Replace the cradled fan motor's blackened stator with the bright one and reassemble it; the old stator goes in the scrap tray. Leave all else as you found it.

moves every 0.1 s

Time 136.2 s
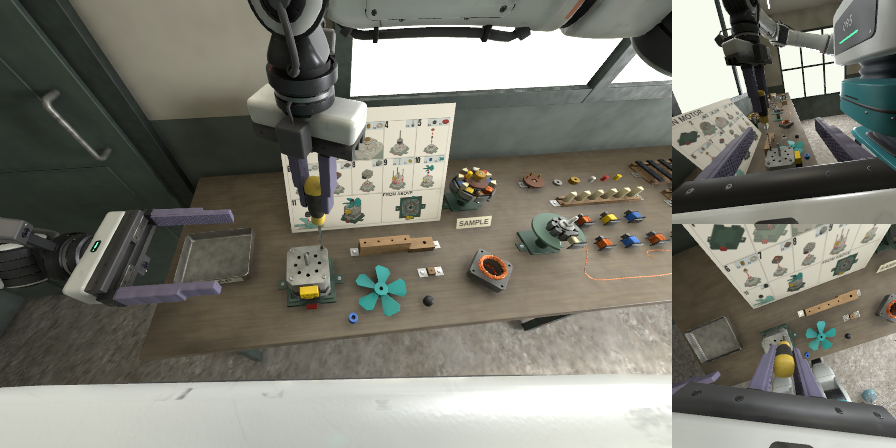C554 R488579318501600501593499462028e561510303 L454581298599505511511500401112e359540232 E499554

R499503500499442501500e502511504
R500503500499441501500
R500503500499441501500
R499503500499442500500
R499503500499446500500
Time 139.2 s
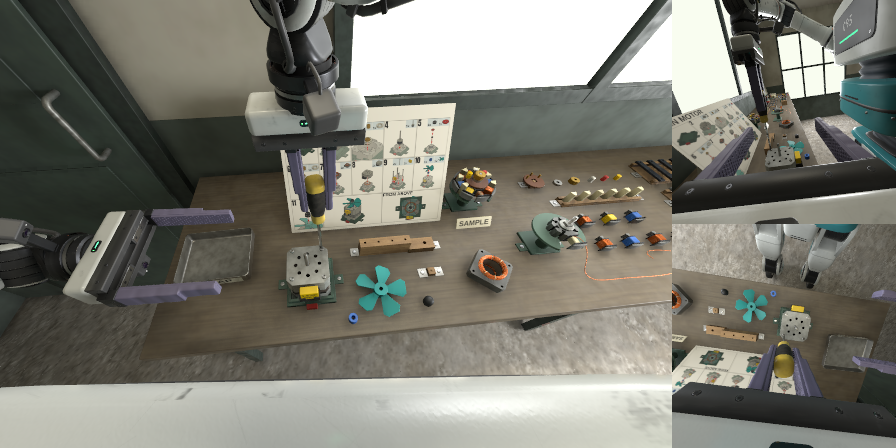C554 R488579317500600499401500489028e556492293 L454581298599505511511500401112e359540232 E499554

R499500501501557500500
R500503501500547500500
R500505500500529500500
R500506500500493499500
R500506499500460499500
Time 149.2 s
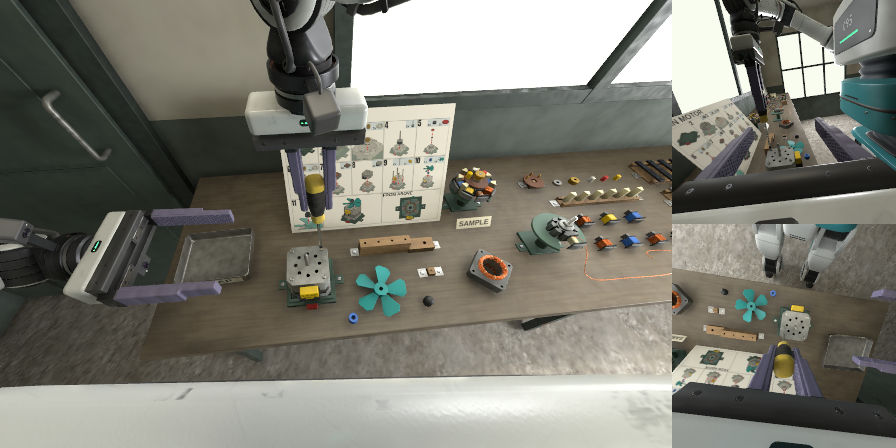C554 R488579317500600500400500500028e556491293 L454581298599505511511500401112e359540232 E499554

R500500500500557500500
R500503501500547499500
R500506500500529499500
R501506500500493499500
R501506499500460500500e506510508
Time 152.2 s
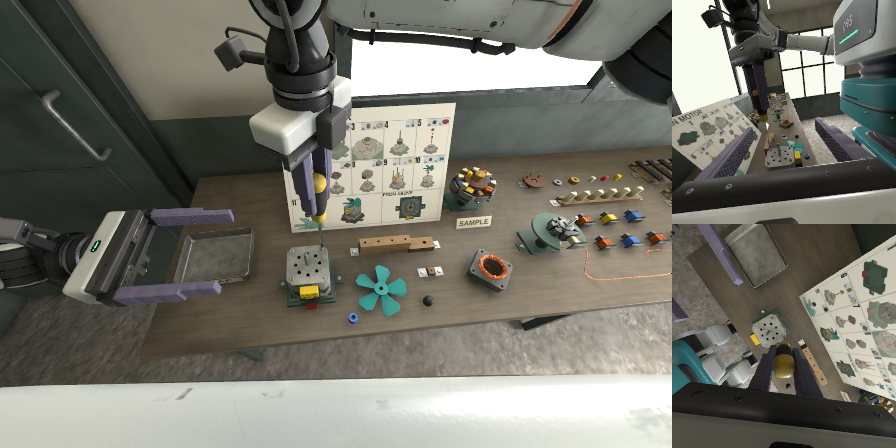C554 R488578318501600501554499584028e561515304 L454581298599505511511500401112e359540232 E499554

R500495500499516501500
R500493501500532500500
R501496500500546500500
R501500500500553500500
R501500500500555500500e502488496
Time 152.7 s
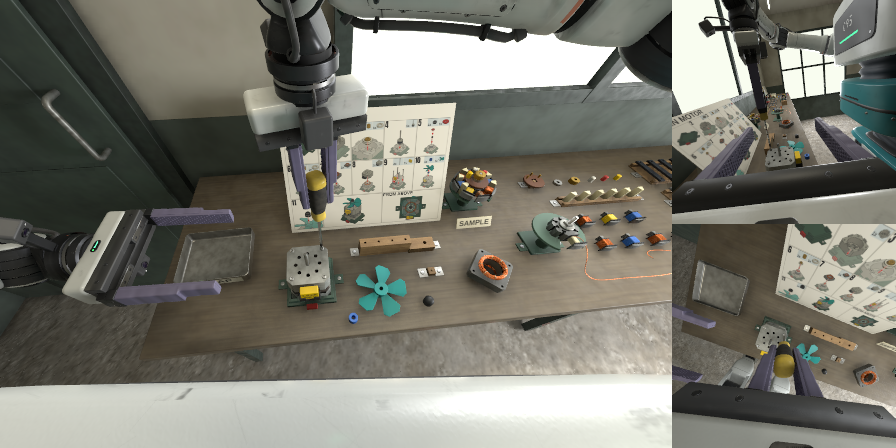C554 R488577318500600500595500533028e562512303 L454581298599505511511500401112e359540232 E499554

R500500500500555500500
R500499500500554500500
R500500499500554500500
R501500500500555500500
R501500499500555500500e499487495
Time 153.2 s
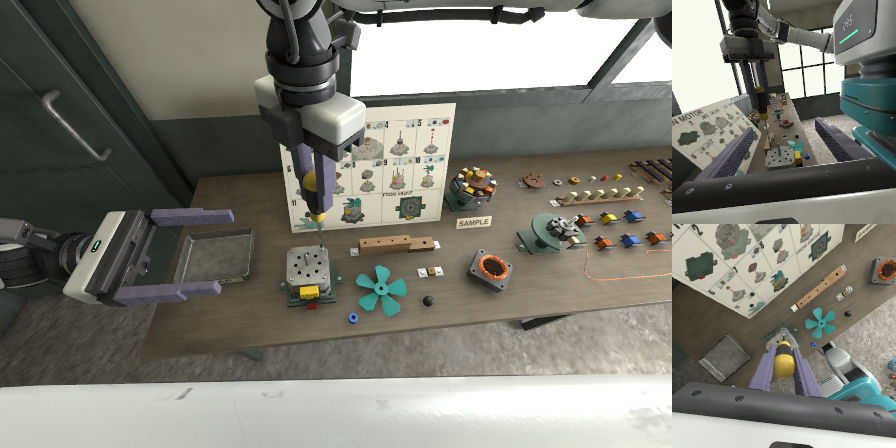C554 R488577318500600500568500427028e561507301 L454581298599505511511500401112e359540232 E499554

R500499500500555500500
R499499499500555500500
R500500499500555500500
R500500500501555500500e497485492
R500500499501555500500
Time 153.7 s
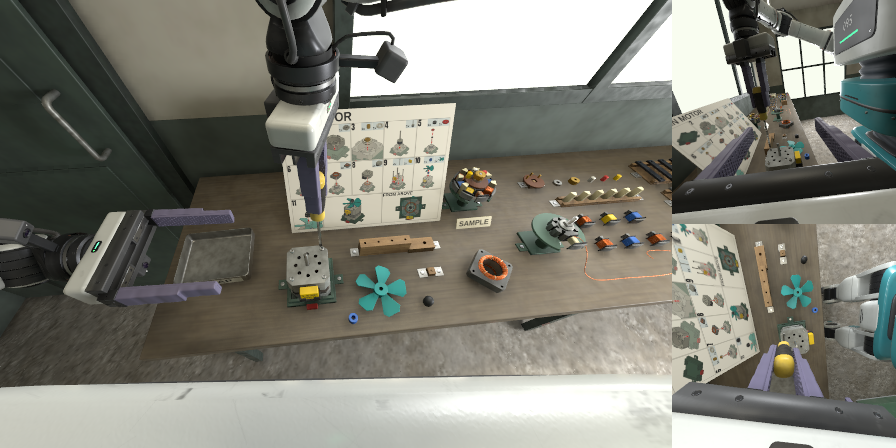C554 R488577317500600500470500405028e560499298 L454581298599505511511500401112e359540232 E499554

R499500499500555500500
R499500500500555500500e495486492
R500499501500554500500
R500499500500554500500
R499500500500555500500e491484489
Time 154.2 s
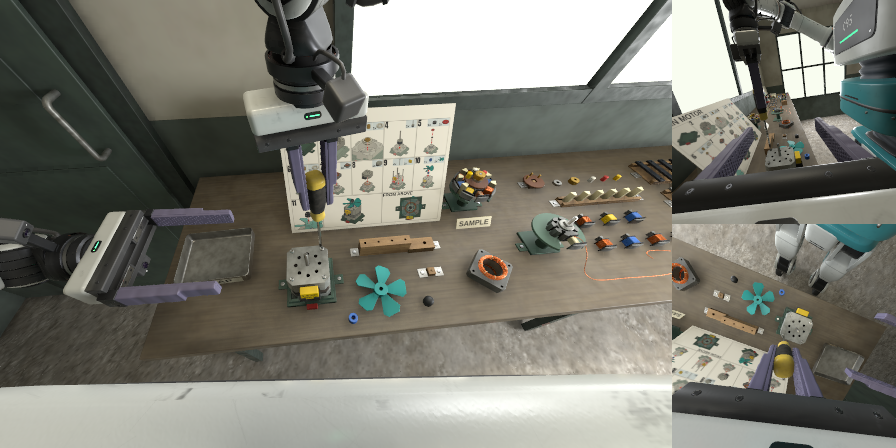C554 R488577317500600500402500478028e557492294 L454581298599505511511500401112e359540232 E499554

R499501500500555500500
R500500500500555500500
R500500500500555500500
R500500500500555499500
R500500500500551499500
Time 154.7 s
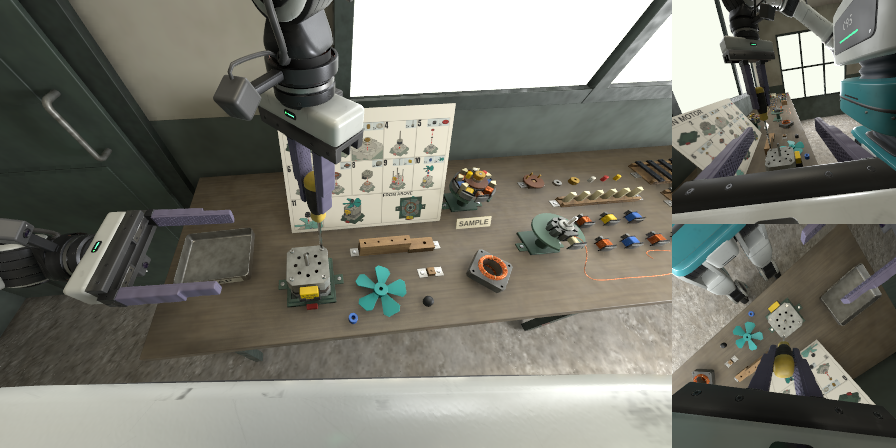C554 R488577317500600500432500574028e552484287 L454581298599505511511500401112e359540232 E499554

R499500501501531500500
R500500500500511500500
hold
hold
hold
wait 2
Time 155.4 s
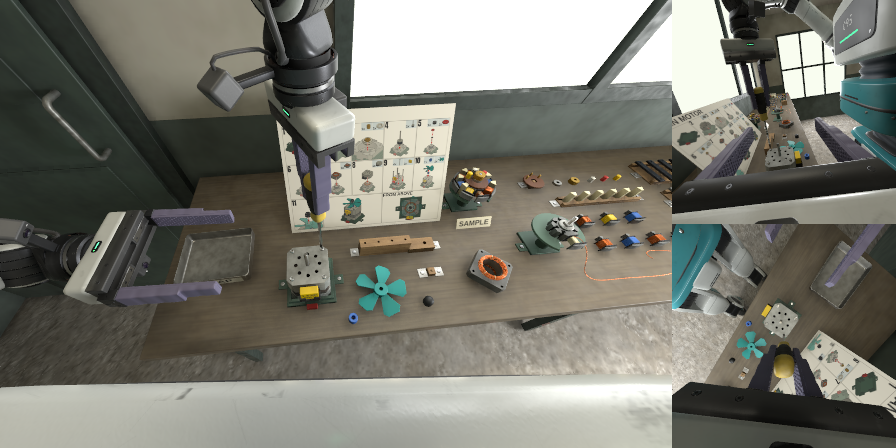C554 R488577317500600500447500585028e550482285 L454581298599505511511500401112e359540232 E499554

R500505500501499500500
R500509500501495500500
R501507499500475500500
R500503500500453500500e510511511
R501503500500443500500
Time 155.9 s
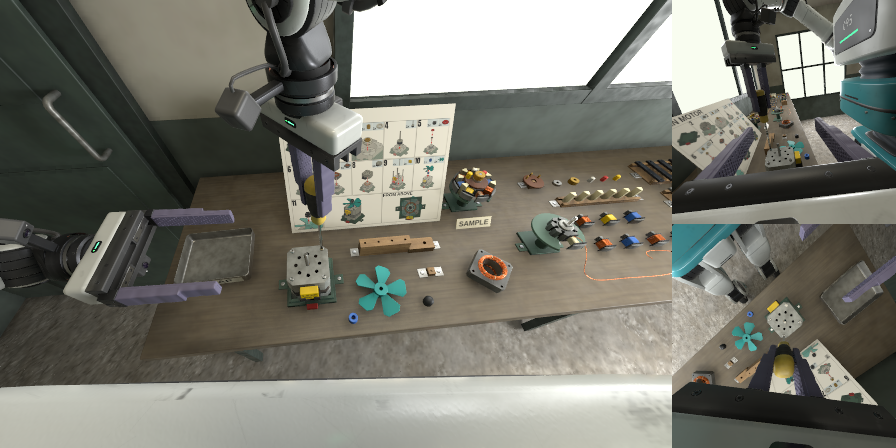C554 R488579317500600501420500560028e551485288 L454581298599505511511500401112e359540233 E499554

R501503500500441500500
R501503501500441500500
R501503501499441500500
R501503501499441500500e510516511
R501503501500441501500
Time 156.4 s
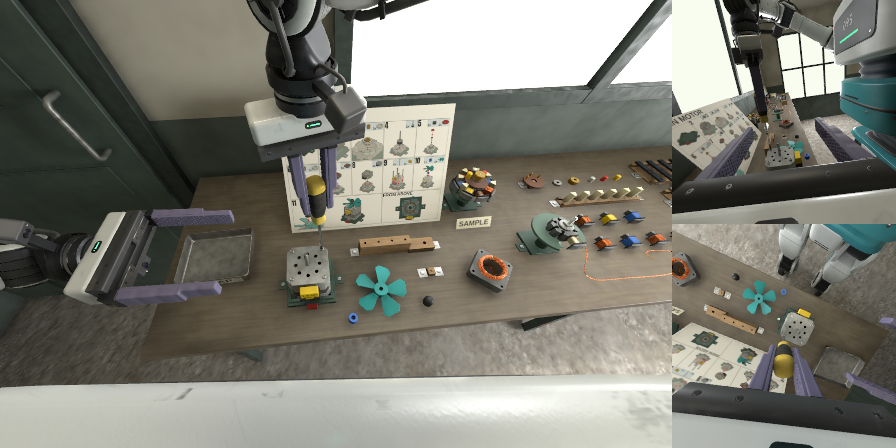C554 R488579317501600500407501464028e557493295 L454581298599505511511500401112e359540233 E499554

R501503501500441501500
R500503501500441500500
R500503501500440500500e505515508
R500503502500440500500
R500503502499441501500
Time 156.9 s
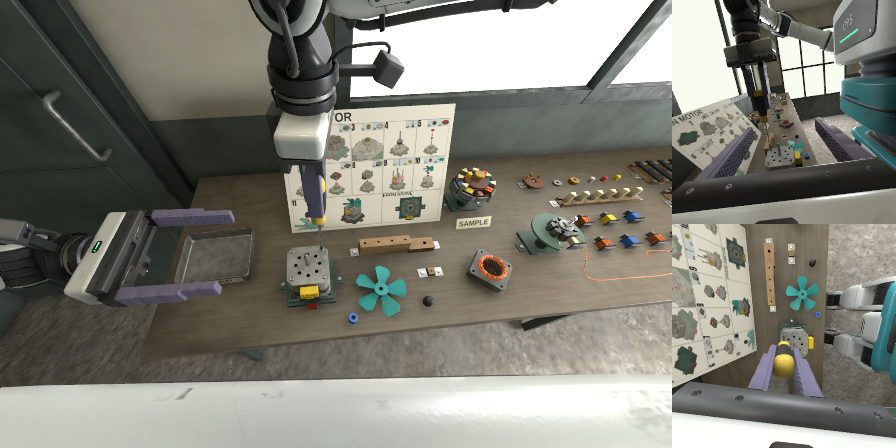C554 R489579317501600501503501400028e560501299 L454581298599505511511500401112e359540233 E499554

R500503502499441501500
R500503501500441500500e503513505
R499503501500441500500
R499503501500441500500
R500503501500441501500e503511504
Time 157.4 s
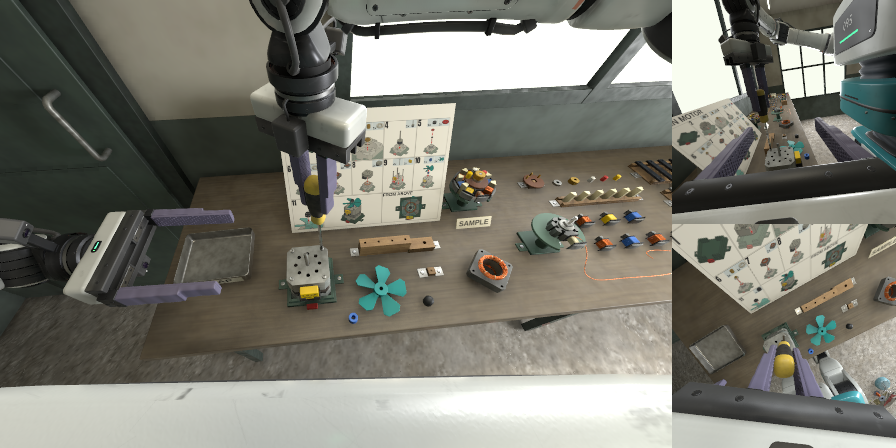C554 R488579318501600501591499459028e561509302 L454581298599505511511500401112e359540233 E499554

R500503501500441501500
R499503500500441500500
R499503500500441500500
R499503500500445500500
R499503500500465500500
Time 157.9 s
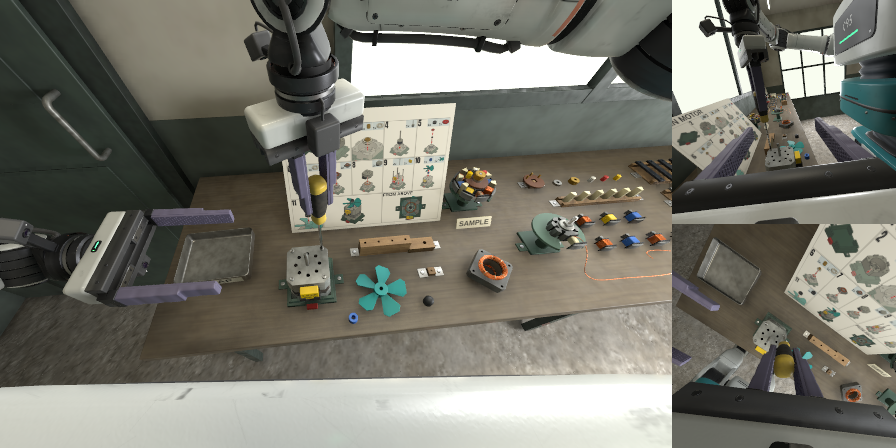C554 R488579318500600501584499554028e562514304 L454581298599505511511500401112e359540232 E499554

hold
R500503501
hold
hold
R500500501500504500500
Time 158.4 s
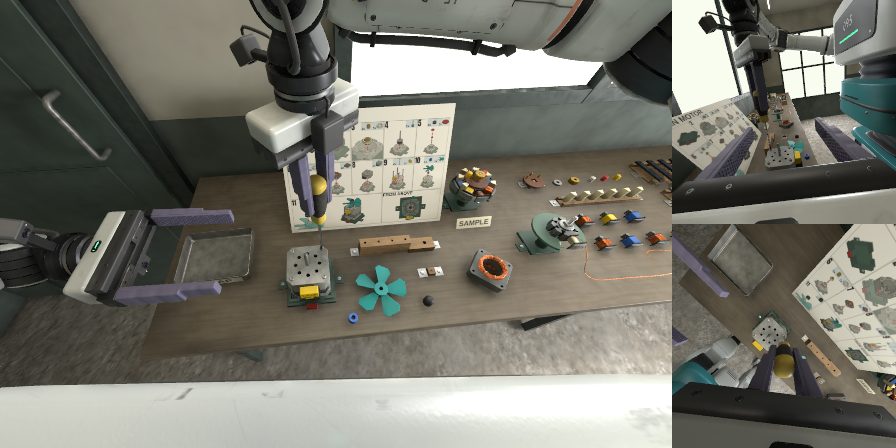C554 R488579318500600500571499570028e562515304 L454581298599505511511500401112e359540232 E499554

R500497501500513500500e501494498
R500497500500532501500
R500498500500549501500
R501499500500556500500e500488496
R501499500500558500500
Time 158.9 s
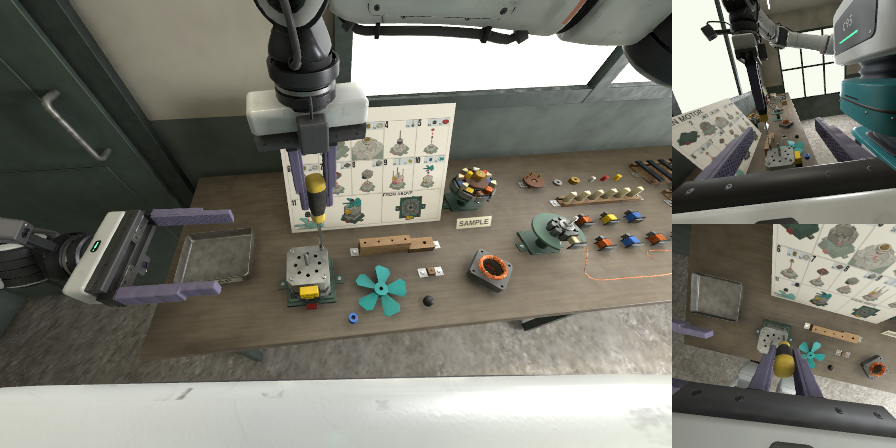C554 R488578318500600500598500521028e562510303 L454581298599505511511500401112e359540232 E499554

R500500500500559500500
R501500500500559500500
R501499500500559500500e499487495
R501500499500559501500
R500500499500559501500
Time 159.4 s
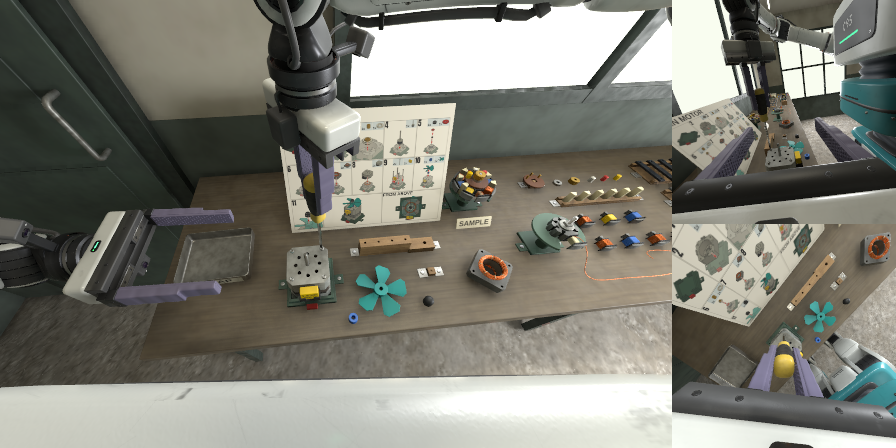C554 R489578318500600500552500414028e561504301 L454581298599505511511500401112e359540232 E499554

R500500499500558500500e497485493
R500499499500558500500
R499499500500559500500
R499500500500559500500
R500500500500559500500e494484491
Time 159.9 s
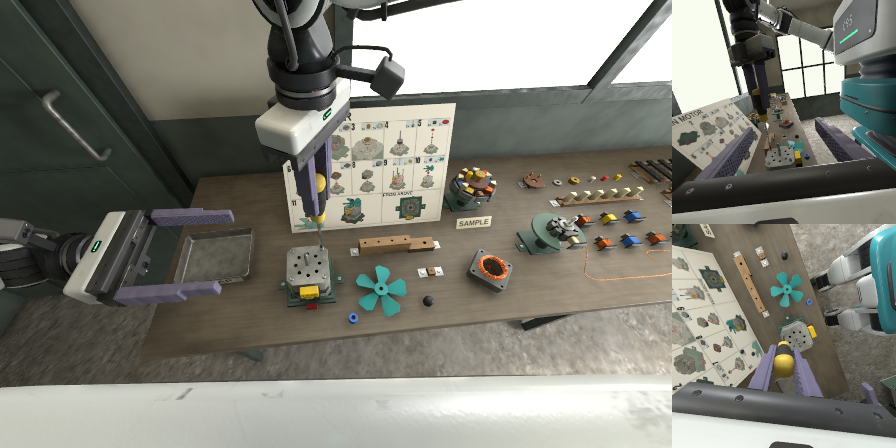C554 R488578317500600500445500416028e559497297 L454581298599505511511500401112e359540232 E499554

R500500499501558500500
R499499499501558500500
R499499500500559500500
R499500501500559501500e490483487
R499500500500558500500
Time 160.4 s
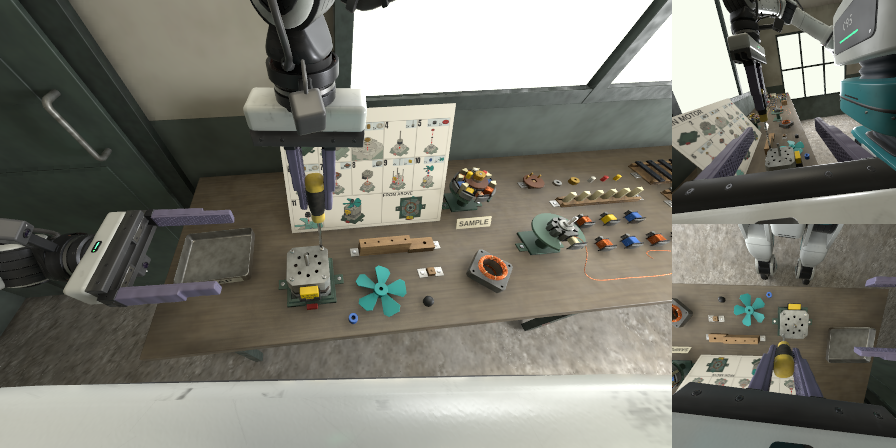C554 R488578317500600500400500502028e555488291 L454581298599505511511500401112e359540232 E499554

R500500500500556500500
R500503501500546500500
R500505500500530500500
R499504500501494500500
R500503500501460500500
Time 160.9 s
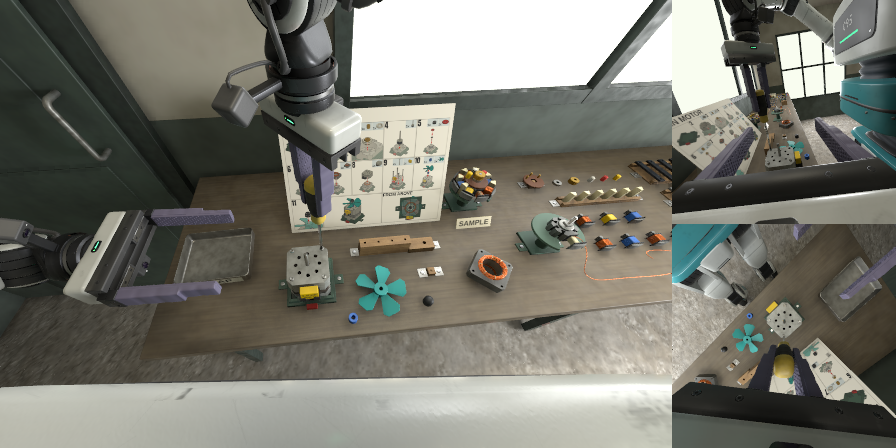C554 R488579317500600500430500571028e551484287 L454581298599505511511500401112e359540233 E499554

R501503500500445500500
R501503501500441500500
R501503501500441500500
R501503501500441501500e510516511
R501503501500441501500
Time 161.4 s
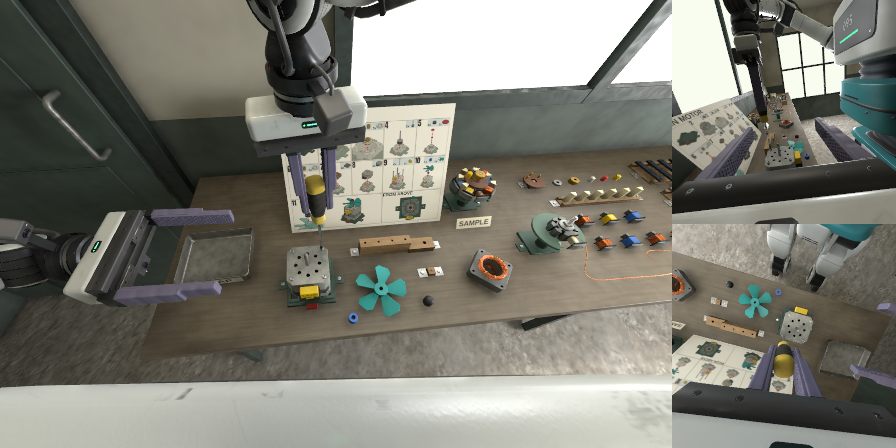C554 R488579317501600500406501467028e557492294 L454581298599505511511500401112e359540232 E499554

R500503501500442500500
R500503502500442500500
R500503502500441501500
R501503502500441501500e507514508
R500503502500441501500
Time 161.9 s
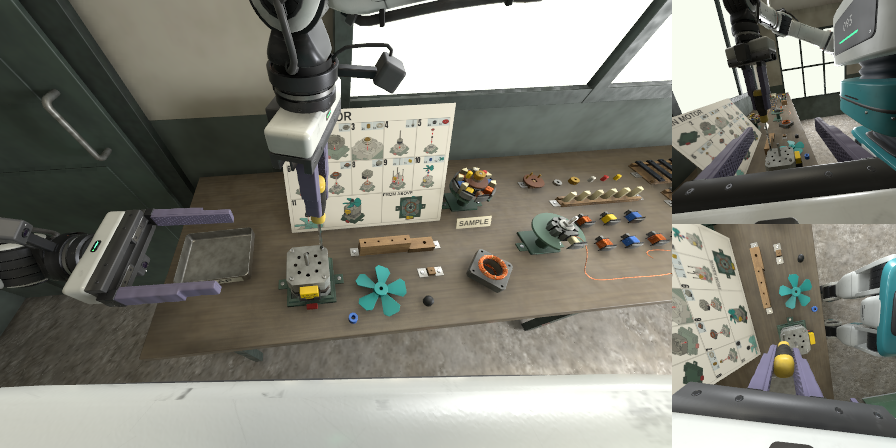C554 R489579317501600500475501403028e560500299 L454581298599505511511500401112e359539232 E499554

R500503501500441500500
R499503501500442500500
R499503501500442501500e504514506
R500503502499441501500
R499503501499441501500
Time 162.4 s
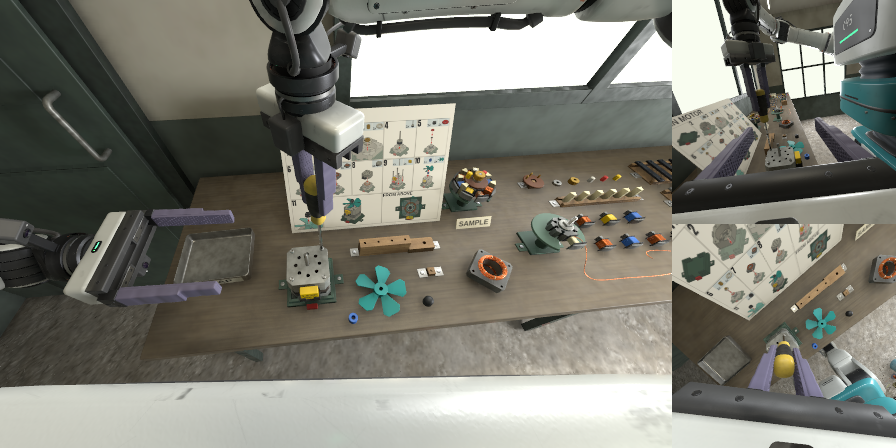C554 R488579318501600500582500442028e561507302 L454581298599505511511500401112e359540233 E499554

R499503501500442500500
R499503500500442500500e501510503
R499503501500441501500
R499503501499441501500
R499503500500446500500
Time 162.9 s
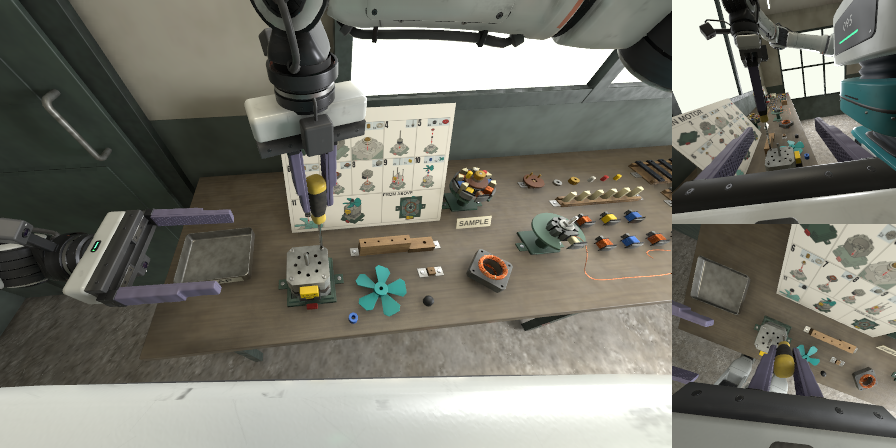C554 R488579318500600500593499536028e561513304 L454581298599505511511500401112e359540232 E499554

R499503500500466500500
R500503500500487501500
hold
hold
R500500501500504500500
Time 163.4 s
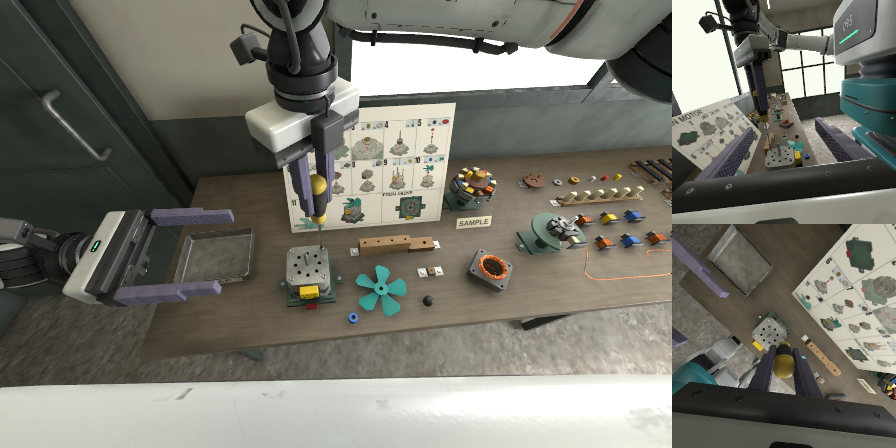C554 R488579318500600501572499570028e562514304 L454581298599505511511500401112e359540232 E499554

R500497501500512500500
R500497501500530501500e502490497
R501498500500549501500
R501499500500557500500
R500499500500558500500
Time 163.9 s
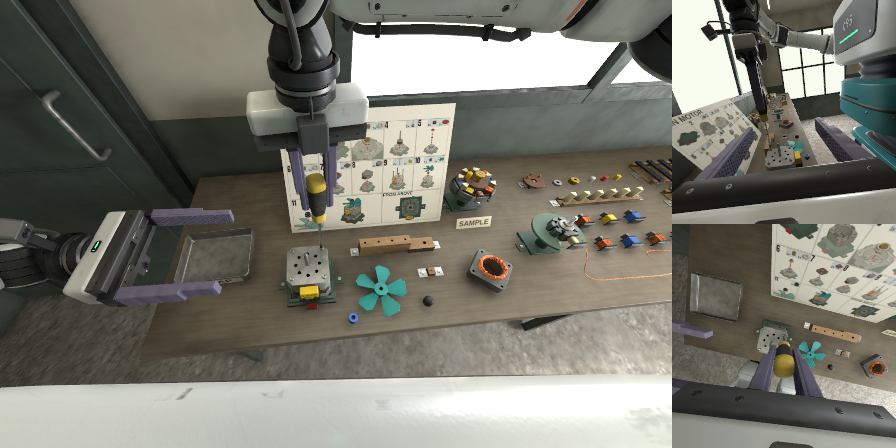C554 R488578318500600500600500510028e562510303 L454581298599505511511500401112e359540232 E499554

R500499501500559500500
R501500500500559500500e500488495
R501500499500558501500
R501500499500558501500
R500500500500559500500
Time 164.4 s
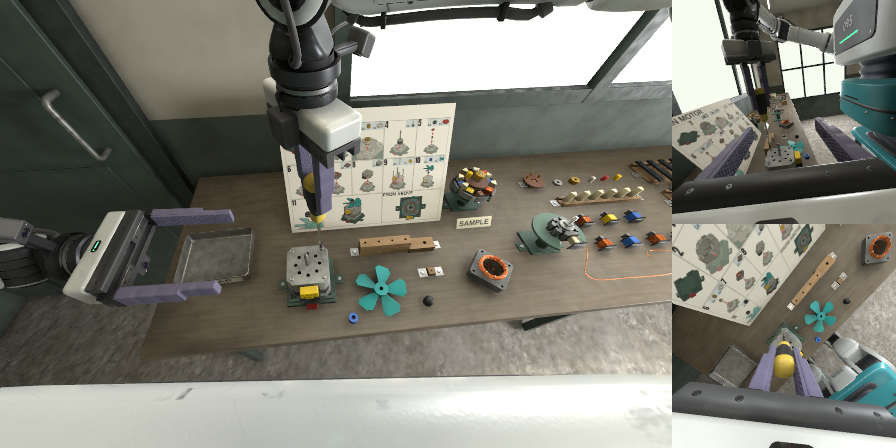C554 R489578318500600500552500415028e562504301 L454581298599505511511500401112e359540232 E499554

R500499499500559500500e496484493
R500499499500559500500
R500500499500559500500
R499500500500558500500
R499500500500558500500e494483490
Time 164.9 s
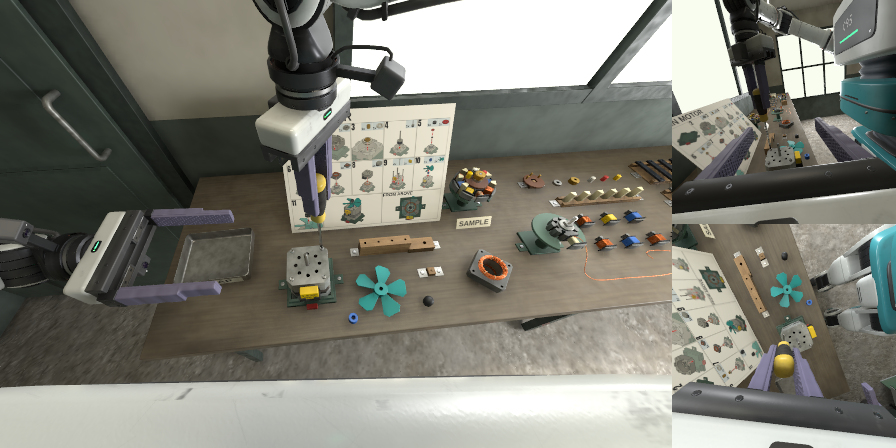C554 R488578317500600500446500416028e559497297 L454581298599505511511500401112e359540232 E499554

R499499499501559500500
R500499499501559500500
R500500500500558500500
R499500501500558501500
R499500500500559500500e488483486
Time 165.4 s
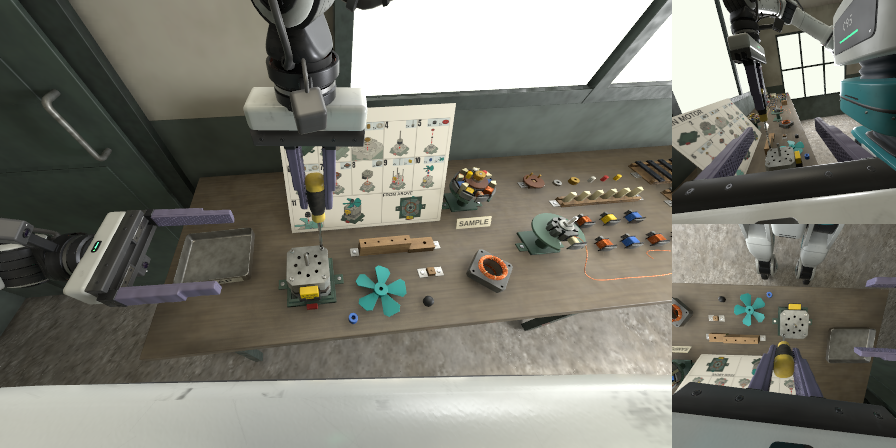C554 R488578317500600500401500512028e555488291 L454581298599505511511500401112e359540232 E499554

R499500499500557500500
R499502501500546500500
R500505501500529500500
R500505500500494500500
R500503500500460500500
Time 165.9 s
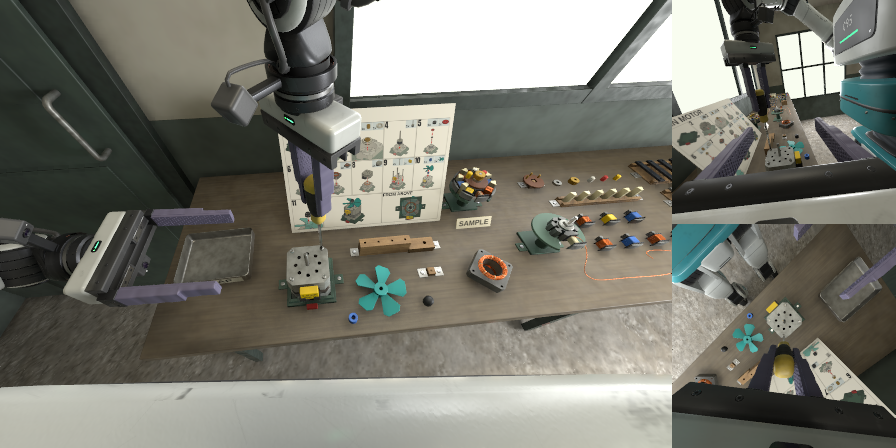C554 R488579317500600500425500566028e551484287 L454581298599505511511500401112e359540233 E499554

R501503500500444500500
R501503500500442501500
R501503501500442501500e513515512
R501503501500441501500
R501503501500441500500
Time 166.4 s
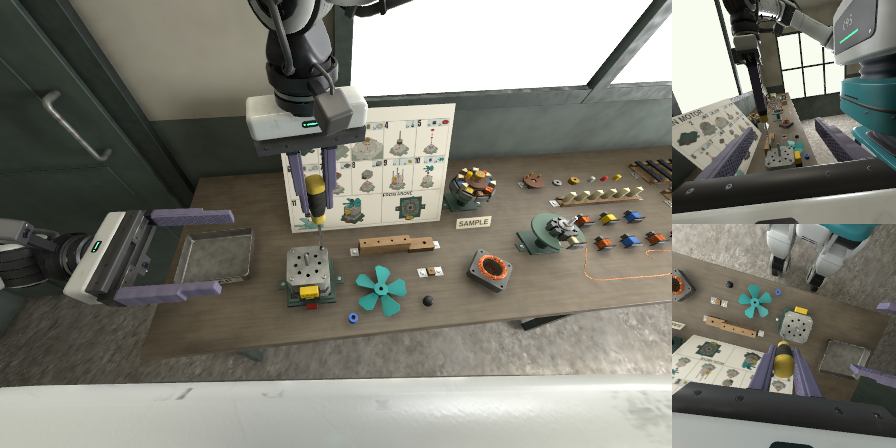C554 R488579317500600500406500467028e557492294 L454581298599505511511500401112e359540233 E499554

R501503501500441500500
R501503501500441500500
R500503501500442500500e507515508
R500503502500442500500
R500503502499441500500
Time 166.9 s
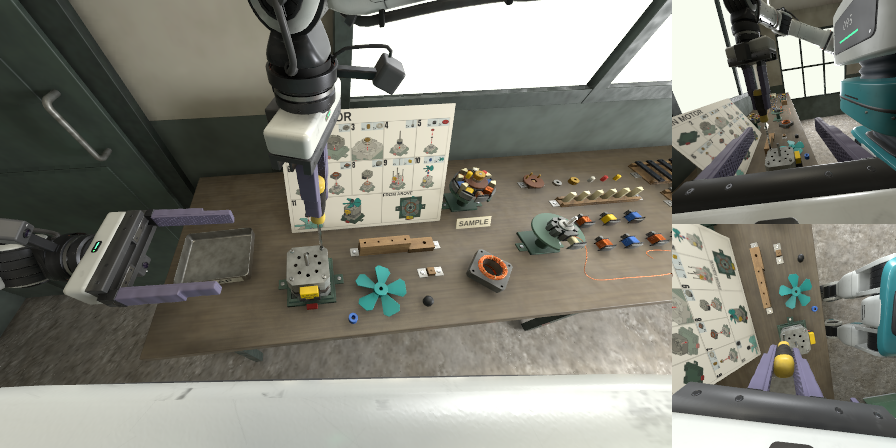C554 R488579317501600501486501401028e560500299 L454581298599505511511500401112e359540233 E499554

R500503502499441501500e505515507
R500503501500442501500
R500503501500442501500
R499503501500441500500
R499503501500441500500e502513505
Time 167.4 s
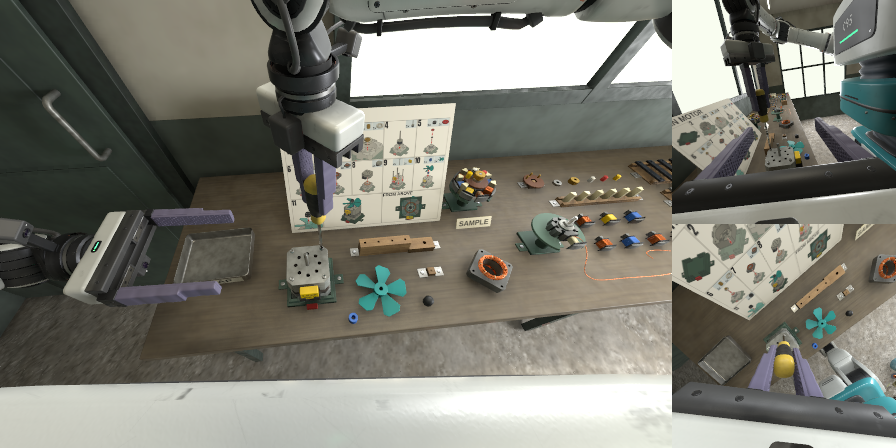C554 R488579318501600500581500442028e561507302 L454581298599505511511500401112e359540233 E499554

R499503501500441500500
R500503501499442501500
R500503501499442501500e502511504
R499503500500441500500
R499503500500445500500
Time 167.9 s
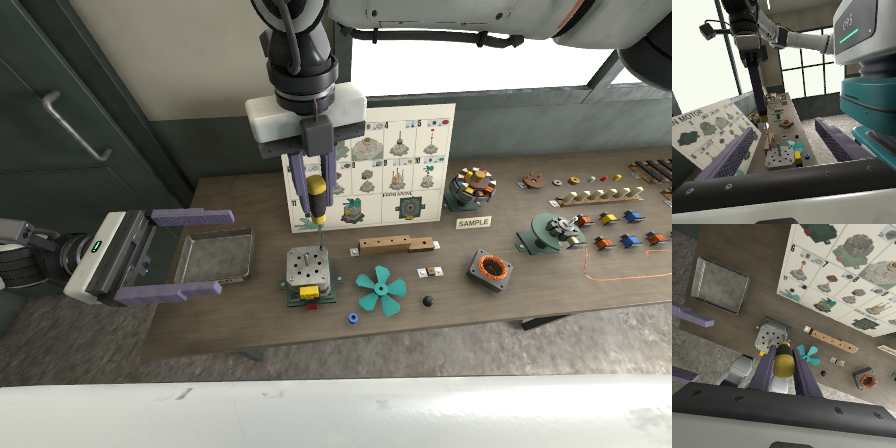C554 R488579318500600500589499545028e561513304 L454581298599505511511500401112e359540233 E499554

R500503500500466500500
R500503501500488501500
R500503500500497501500
hold
R500502500500500500500
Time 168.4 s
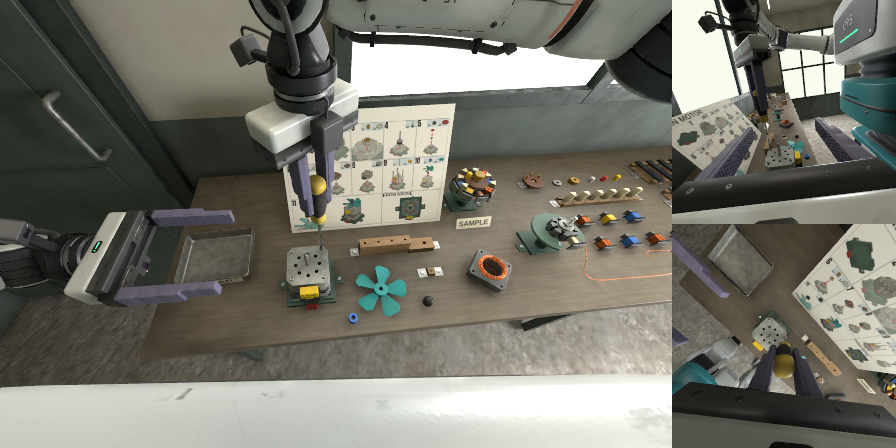C554 R488579318500600501572499570028e561514304 L454581298599505511511500401112e359540233 E499554

R500500501500504500500
R500497501500512501500
R501496500500531501500
R501498500500548501500e501488496
R501500500500556500500
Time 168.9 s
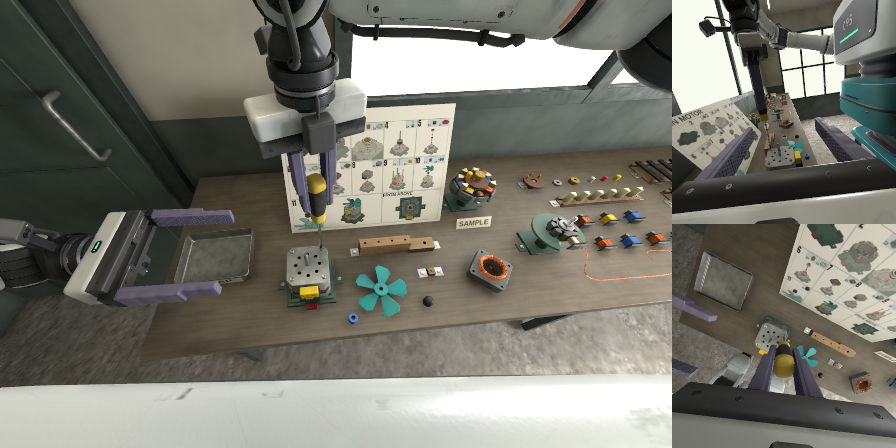C554 R488578318500600500595500531028e562511303 L454581298599505511511500401112e359540232 E499554

R501499500500559500500
R500499500500559500500
R500500500500556500500
R500503500500546500500
R501506500500530500500
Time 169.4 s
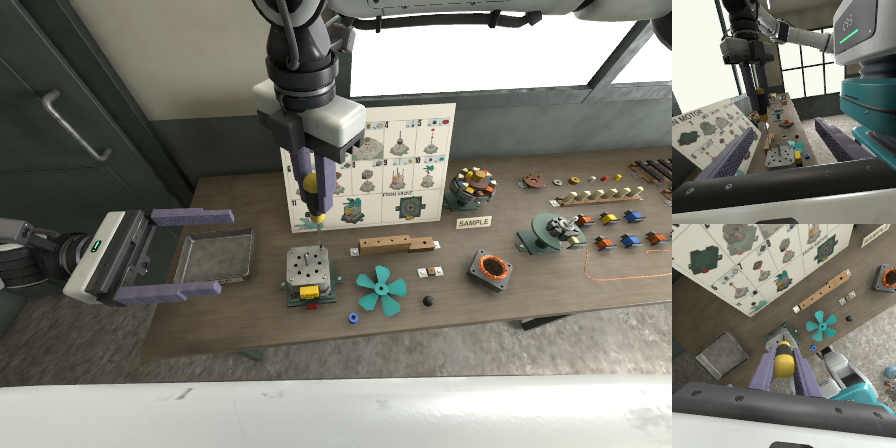C554 R488578318501600500575500434028e561507301 L454581298599505511511500401112e359540232 E499554

R500504500500498501500
R499504500500468501500e502506502
R499504501500454500500e501508503
R499504501500452500500e501510504
R499504501500452501500e502511504
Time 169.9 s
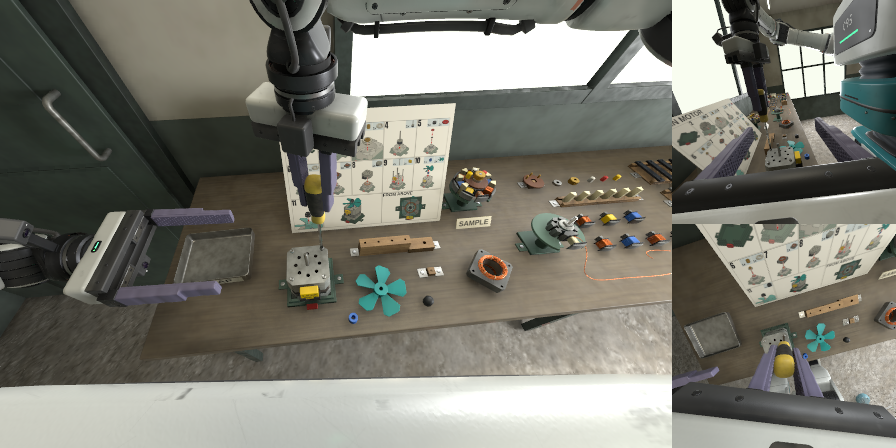C554 R488579318501600500597499477028e561509302 L454581298599505511511500401112e359540233 E499554

R499504500500451501500e502512504
R499504500500451500500e502510503
R499504500500454500500
R499504501500471500500
hold
